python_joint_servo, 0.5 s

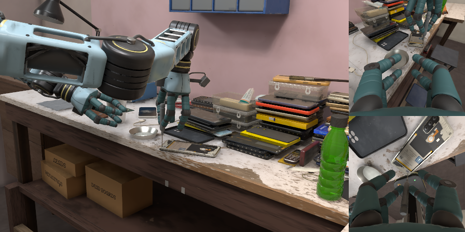R joints 73 34 -65 68 -101 101 -36, 561 -224 788, -10 10 -99, -40 -91 -5, 44, tips 19 -30 131, 19 30 131, -19 10 129, -19 -13 131. L joints 69 37 -95 108 -161 23 -35, 514 -62 777, 52 -74 -42, -82 -57 0, 20, tips 19 18 131, 19 -18 131, -19 -18 131, -19 18 131. Torso joints 540. Camera -100 -897 1070, 68 68 -27, 71 -71 1
right.servo_j([1.278, 0.599, -1.130, 1.188, -1.764, 1.757, -0.627])
right.gripper.move(0.044)
right.move_thumb(0.019, -0.030, 0.131)
right.move_index(0.019, 0.030, 0.131)
right.move_middle(-0.019, 0.010, 0.129)
right.move_ring(-0.019, -0.013, 0.131)
left.servo_j([1.197, 0.647, -1.652, 1.885, -2.816, 0.398, -0.609])
left.gripper.move(0.020)
left.move_thumb(0.019, 0.018, 0.131)
left.move_index(0.019, -0.018, 0.131)
left.move_middle(-0.019, -0.018, 0.131)
left.move_ring(-0.019, 0.018, 0.131)
torso.move(0.540)

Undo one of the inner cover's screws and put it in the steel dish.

right.servo_j([1.343, 0.505, -1.229, 1.114, -1.781, 1.799, -1.397])
right.move_middle(-0.019, -0.005, 0.122)
right.move_ring(-0.019, 0.004, 0.123)
left.servo_j([1.198, 0.647, -1.652, 1.885, -2.816, 0.397, -0.609])
left.move_thumb(0.019, 0.018, 0.130)
left.move_index(0.019, -0.018, 0.130)
left.move_middle(-0.019, -0.018, 0.130)
left.move_ring(-0.019, 0.018, 0.130)
